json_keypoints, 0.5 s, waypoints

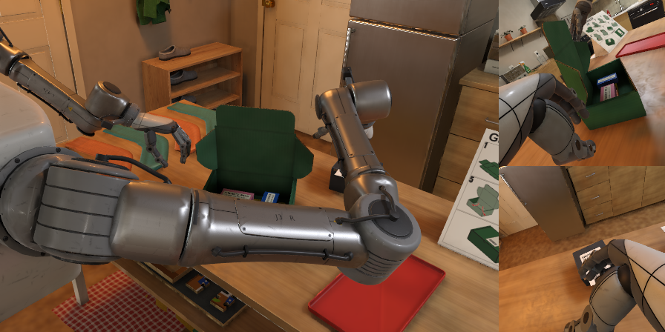R 786 -159 221, 2 76 -65, 89 -31 -34, 75, tips 11 5 134, 25 96 136, 6 97 135, -11 97 131. L 551 173 118, 12 -30 -95, -70 65 -30, 34, tips 14 -25 134, 25 -75 135, 7 -75 135, -12 -76 131. Base. Camera -106 -634 700, 67 55 -50, 65 -76 3
{"right": {"points": [783.5, -250.4, 299.1, 743.9, -144.3, 237.2, 828.0, -174.2, 205.0], "thumb": [11.2, 5.5, 133.7], "index": [24.7, 96.3, 135.6], "middle": [6.3, 96.6, 135.4], "ring": [-11.3, 97.1, 131.4]}, "left": {"points": [536.4, 209.4, 230.9, 532.0, 190.4, 109.5, 569.9, 155.7, 125.5], "thumb": [14.4, -25.4, 134.1], "index": [24.8, -75.4, 135.5], "middle": [6.7, -75.5, 135.4], "ring": [-11.6, -76.4, 131.0]}, "base": [0.0, 0.0, 0.000]}

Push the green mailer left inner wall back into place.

{"right": {"points": [786.5, -268.6, 298.5, 751.1, -186.0, 205.8, 843.9, -206.4, 201.0], "thumb": [11.1, 4.9, 133.4], "index": [24.7, 96.5, 135.6], "middle": [6.3, 96.2, 135.5], "ring": [-11.6, 97.4, 131.4]}, "left": {"points": [489.8, 108.8, 232.0, 487.5, 125.5, 110.2, 517.9, 81.5, 115.5], "thumb": [14.7, -25.3, 134.1], "index": [24.7, -75.9, 134.8]}, "base": [0.1, 0.0, 0.000]}
